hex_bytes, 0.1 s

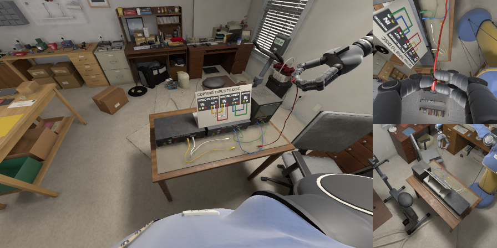R 457 278 475, -71 70 4, 1 6 -100, 1, tips 0 -14 160, 15 8 161, -15 11 162. Base. Camera 809, 0 75 66, 100 1 0

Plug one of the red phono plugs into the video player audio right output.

800800800800800800FFF800800800800800800800800800800800800
